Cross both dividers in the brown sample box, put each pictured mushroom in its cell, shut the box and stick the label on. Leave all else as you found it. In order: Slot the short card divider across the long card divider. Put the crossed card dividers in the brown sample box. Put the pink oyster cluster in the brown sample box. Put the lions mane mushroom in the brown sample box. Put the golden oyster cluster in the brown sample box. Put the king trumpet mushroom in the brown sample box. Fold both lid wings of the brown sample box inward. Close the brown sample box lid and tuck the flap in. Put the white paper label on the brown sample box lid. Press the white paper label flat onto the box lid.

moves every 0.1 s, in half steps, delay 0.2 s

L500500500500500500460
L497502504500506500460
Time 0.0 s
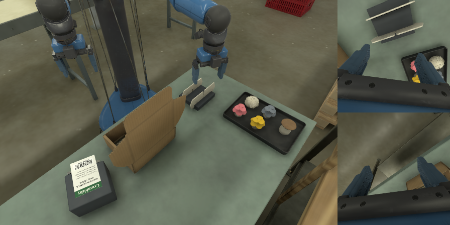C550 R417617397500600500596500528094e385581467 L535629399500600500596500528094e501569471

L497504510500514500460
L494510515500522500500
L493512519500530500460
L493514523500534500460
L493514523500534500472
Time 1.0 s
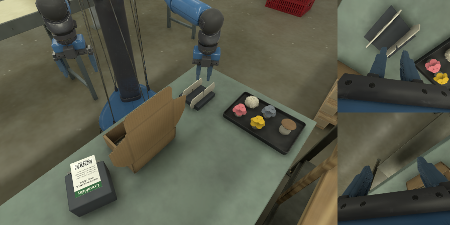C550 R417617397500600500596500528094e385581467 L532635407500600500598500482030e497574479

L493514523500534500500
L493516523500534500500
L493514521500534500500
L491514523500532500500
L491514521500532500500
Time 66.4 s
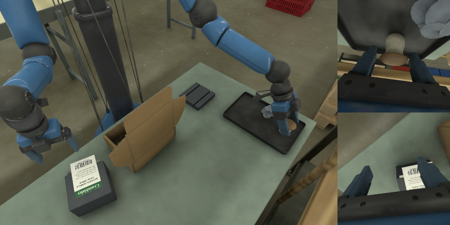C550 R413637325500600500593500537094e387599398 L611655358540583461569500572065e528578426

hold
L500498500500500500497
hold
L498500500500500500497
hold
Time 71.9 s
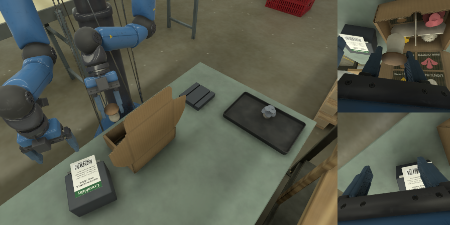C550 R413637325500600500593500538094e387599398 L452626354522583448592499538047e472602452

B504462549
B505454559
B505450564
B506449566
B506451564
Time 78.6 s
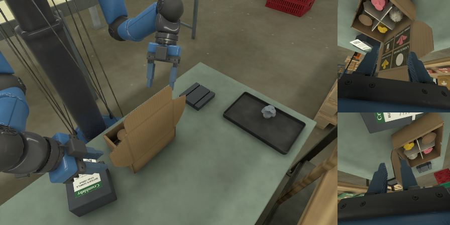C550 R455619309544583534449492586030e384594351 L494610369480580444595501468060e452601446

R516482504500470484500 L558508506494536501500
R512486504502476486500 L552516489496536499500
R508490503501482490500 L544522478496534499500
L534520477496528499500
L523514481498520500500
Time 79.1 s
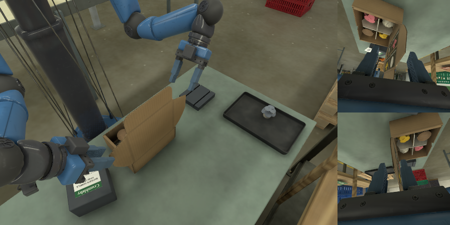C550 R458615310545577545430499571030e387592346 L509612370462578450580501440060e466596441

R500498500500500500500 L512506490
hold
hold
L498500500500500500500
hold
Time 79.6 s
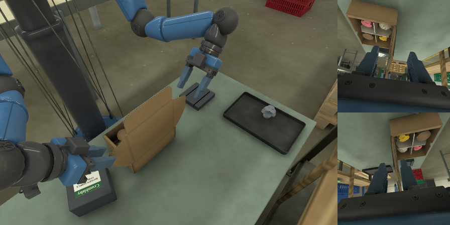C550 R459615310545577546428500569030e387591345 L513615366456577454572500431060e474591435

hold
hold
hold
R507514509500500500496 L491514491500500500466
R514530518 L483530481
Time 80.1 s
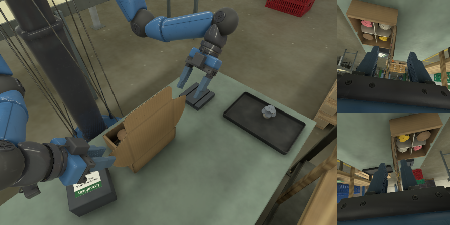C550 R459615310545577546428500570030e387591345 L513615366455577454572500431060e474591435

R515534520 L481532479500498500500
R516530516 L485528482
R516526514 L484526486
R512522514 L486522488
R507512509500502500500 L491512493
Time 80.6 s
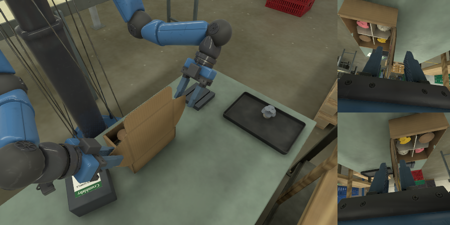C550 R462622314544577546428500569026e388592348 L509622362456577453573500431039e471592435

hold
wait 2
R500498500500500500496 L500500500500500500496
hold
hold
L500498500500500500496
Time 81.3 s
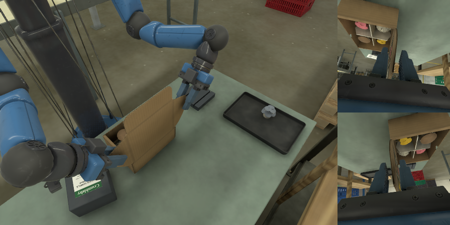C550 R464624316545577546429500570026e388593350 L507625360456577453573500431026e470592435

hold
R500500500500500500496 L500498500500500500496
hold
R500500500500500500496 L500500500500500500496
hold
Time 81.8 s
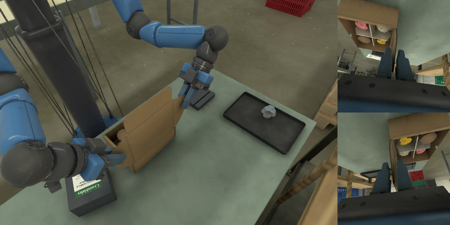C550 R464624316545577546429500570018e388593350 L507625360456577453573500431014e470592435

R500500500500500500496 L500500500500500500497
hold
R498498500500500500497
hold
L500498502500500500497
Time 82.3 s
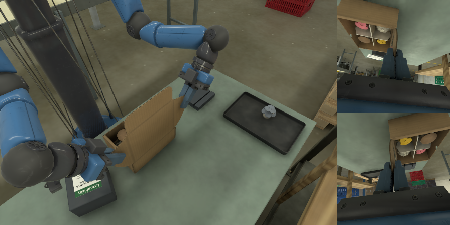C550 R464625316545577546429500570010e388593350 L507625360456577454573500431007e470592435

L500498502500498500500
R497498504500510500497 L497500504500490500500
R495498505500520500500 L495500505500480500500
R493498509500528500500 L491500507500472498500
R492498511500536500500 L489500506500466498500
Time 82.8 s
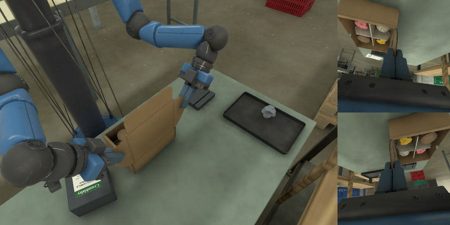C550 R464624316546577545431499572007e387593351 L507625360457577452575501434006e469593435

R492498511500538500500 L489500506500462500500
R494500511500538500500 L489500506500462500500
R496500512500538500500 L489500504500462500500
R496500512500538500500 L487500504500462498500
R496500514502538500500 L488500502500462498500
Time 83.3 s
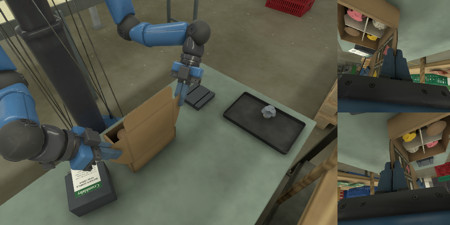C550 R462624318558577527457500590007e378599362 L505625362474577441592500461006e458599443

R496500514502536500500 L488500502500464500500
R500500514500536500500 L488500500500464500500
R500500512500538500500 L488500500500462500500
R500500514500538500500 L486500498500462500500
R502500514500536500500 L486500498500464498500
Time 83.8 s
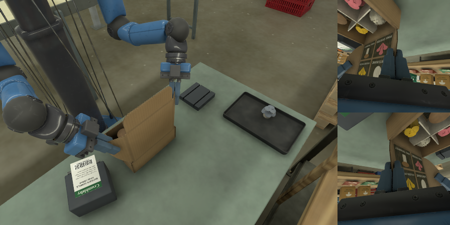C550 R461624321564577505492500600007e370602373 L502625363497577436600500496006e446602451

R504500513500536500500 L486500498500464498500
R504500513500536500500 L486500496500464500500
R504500513500536500500 L489500494500464500500
R506500513500536500500 L489500492500464500500
R506500511502536500500 L489500492500464500500
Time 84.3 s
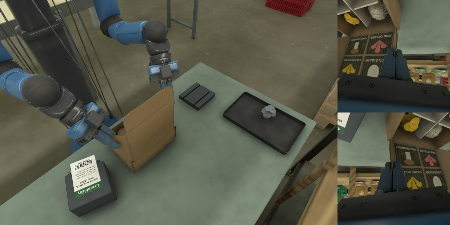C550 R461624325562577482528500596007e364603380 L498625363520577439595500532006e438603457

R506500511500536500500 L487500492500464500500
R506502513498536498500 L487502494496464497500
R504504517495534493500 L484504498493466495500
R497508520488528486500 L481508503486474488500
R489512521483518479500 L478512511480482483500
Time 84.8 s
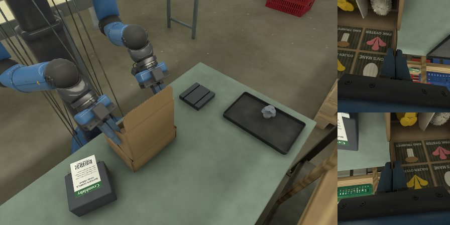C550 R463624328552576461560500580007e362603382 L495625361542576449578499563006e436603459

R485516522479510477500 L478516515475492478500
R483520522475504474500 L479520517474498474500
R481522519474500474500 L481522517474500474500
R484524516475498474500 L484522516475502474500
R486526514475498474500 L486524514476500472500
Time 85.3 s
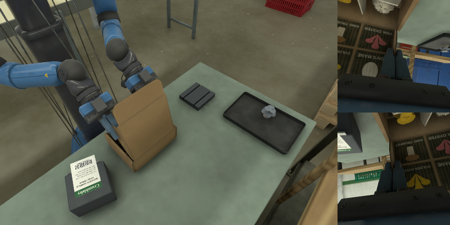C550 R460627333557556440573499568007e348603385 L490628364562555444567501575006e431602473

R486528514474500474500 L486526514475500474500
R486530512475500474500 L486526510475500474500
R488530512477500476500 L488526510475500476500
R491526509483500479500 L491520507481502481500
R495520505486500486500 L493514503486502486500
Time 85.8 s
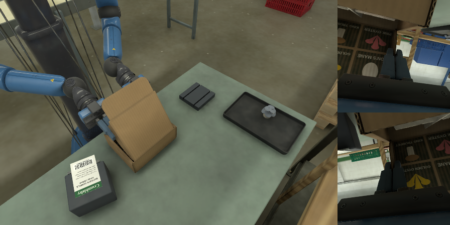C550 R455635337568520430572498569007e339601384 L486635368572520434567502574006e432601483

R498512502493500493500 L498506500491500491500
hold
hold
L500496498500500500540
L500496498500500500540
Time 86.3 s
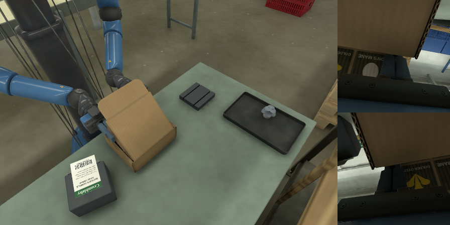C550 R454638338570506429571498570007e340601383 L485639369573506432568502573006e432601481

L500496498500500500540
L500496498500500500540
L500496498500500500540
L502496498500500500530
L502498500
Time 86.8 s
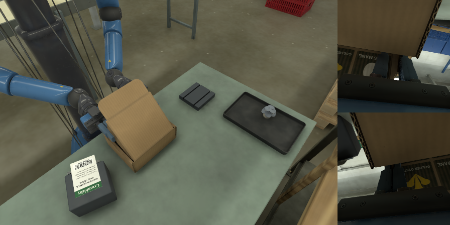C550 R454638338570506429571498570007e340601383 L484638369573507432568502573032e433601481

hold
L500500502
L486498514
L472496528
L463496535
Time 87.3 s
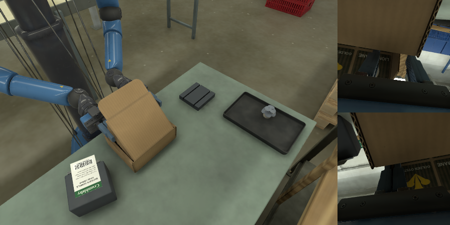C550 R454638338570506429571498570007e340601383 L484638370573507432568502573055e432601481

L460494537
L465488529508506497500
L471480522517512494500
L471474516524516491500
L472472514528518490500
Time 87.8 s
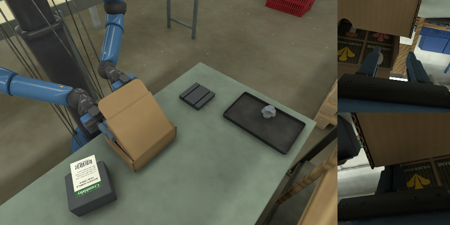C550 R454638338570506429571498570007e340601383 L474636378571509430570498571055e437598491

L472472514529520492500
L472472514529520492500
L472468510528520490500
L473466504528520488500
L474460498530520488500
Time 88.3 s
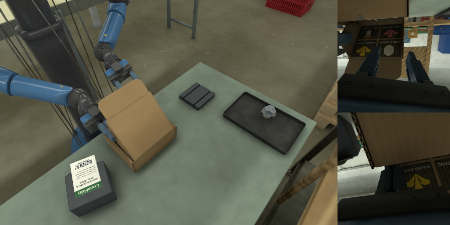C550 R454638338570506429571498570007e340601383 L465627383558525422581473552055e441592505

L477456493532518489500
L480450483530518488500
L481446475530518488500
L484448471532516489500
L484454471532516489500
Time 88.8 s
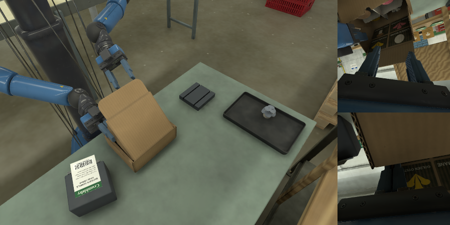C550 R454638338570506429571498570007e340601383 L459614380548542423584453526055e441592505

L488462474532518489500
L491470476532518491500
L495480479532516491500
L497488481532516491500
L500494484533516493500
